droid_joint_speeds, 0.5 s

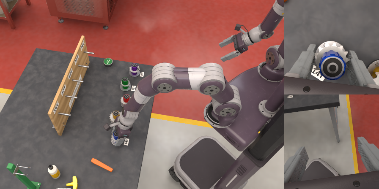R joints 26 -9 40 141 99 44 12, 312 -143 215, 49 52 -70, 72 -69 -2, 94. L joints 48 35 44 81 98 -7 99, 341 539 31, 12 31 -94, 91 -41 -2, 59. Torso joints 788. Base. Camera -171 842 1252, 43 -38 -82, -64 -77 3

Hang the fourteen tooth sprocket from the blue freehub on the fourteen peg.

[0.00, 0.00, 0.00, 0.00, 0.00, 0.00, 0.00, 0.00, 0.00, -0.02, -0.23, 0.24, 0.09, 0.00, -0.09, 0.48, 0.000, 0.000, 0.000, 0.000]
